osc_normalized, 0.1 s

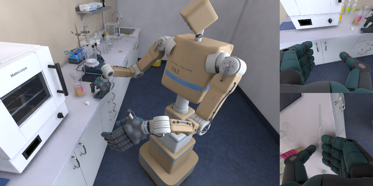R 494 -485 13, 22 -37 -90, -47 77 -43, 20, tips 0 -50 180, 43 -5 172, 14 -5 172, -14 -5 172, -43 -5 172. L 620 17 119, 50 -71 -50, -82 -57 0, 92, tips 0 61 180, 43 -57 184, 14 -57 184, -14 -57 184, -43 -57 184. Camera 846 474 726, -52 -63 -58, -79 62 4

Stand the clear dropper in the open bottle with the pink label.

[-0.003, 0.000, -0.011, 0.000, 0.000, 0.000, 0.76, 0.000, 0.000, 0.000, 0.000, 0.000, 0.000, 0.000, 0.000, 0.000, 0.000, 0.000, 0.000, 0.000, 0.000, 0.000, 0.000, 0.000, 0.000, 0.000, 0.000, 0.000, -0.18, 0.000, 0.000, 0.000, 0.000, 0.000, 0.000, 0.000, 0.000, 0.000, 0.000, 0.000, 0.000, 0.000, 0.000, 0.000]
